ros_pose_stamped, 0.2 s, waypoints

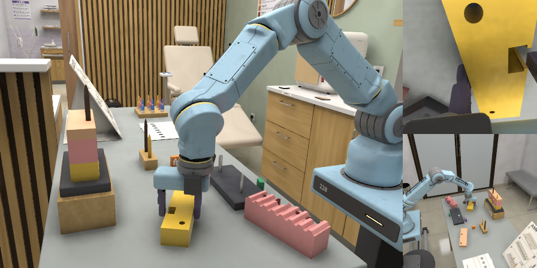R 642 96 25, -1 0 -100, 90 -43 0, 58. Camera 832 620 360, -34 -89 -30, -94 35 3
pose: {position: {x: 0.6419, y: 0.0957, z: 0.0252}, orientation: {x: -0.846, y: -0.533, z: 0.003, w: 0.001}}
gripper: {position: 0.0583}

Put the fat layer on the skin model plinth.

pose: {position: {x: 0.6423, y: 0.0955, z: 0.0248}, orientation: {x: -0.846, y: -0.534, z: 0.003, w: 0.000}}
gripper: {position: 0.0450}
